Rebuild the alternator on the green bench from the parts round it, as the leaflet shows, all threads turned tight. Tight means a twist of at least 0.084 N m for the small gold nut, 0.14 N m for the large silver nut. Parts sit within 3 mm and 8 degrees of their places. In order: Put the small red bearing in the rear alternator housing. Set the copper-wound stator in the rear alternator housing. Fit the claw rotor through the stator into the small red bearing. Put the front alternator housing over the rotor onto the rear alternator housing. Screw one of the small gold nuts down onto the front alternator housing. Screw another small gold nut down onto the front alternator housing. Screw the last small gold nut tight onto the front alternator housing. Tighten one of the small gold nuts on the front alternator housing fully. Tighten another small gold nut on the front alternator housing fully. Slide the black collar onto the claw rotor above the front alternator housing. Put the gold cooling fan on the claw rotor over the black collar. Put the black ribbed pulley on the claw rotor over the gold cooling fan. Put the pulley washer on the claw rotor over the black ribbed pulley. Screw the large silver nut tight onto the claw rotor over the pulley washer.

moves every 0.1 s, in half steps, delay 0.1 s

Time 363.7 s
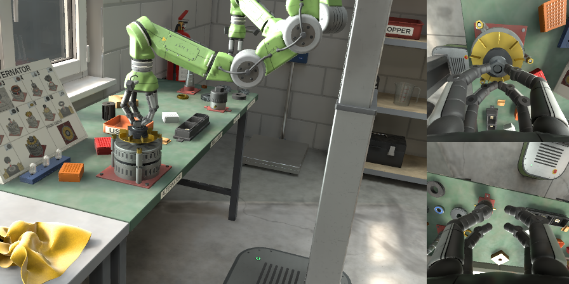C521 R528594737500600500492500400023t518481646i518520647m482519646r482481647e573555679 L455613577500600500407500537018t518516646i518482646m482495646r482505646e530568570

L504496497498502500500
Le490518500
hold
Le490514500
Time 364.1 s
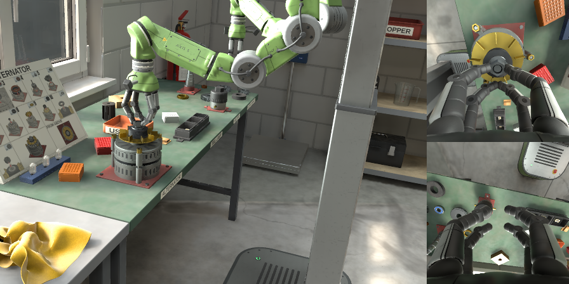C521 R528595737500600500492500400023t518481646i518520647m482519646r482481647e573555679 L455614577500600500408500539018t518516646i518482646m482495646r482505646e530569570

Le490512500
Le490512500
L502496500t500485494i500521491m500523488r500478488
L502496500500498500500t500495499i500508498m500508497r500492497
Lt500501500i500499500m500499500r500501500
L502498498500496500500t500501500i500499500r500501500
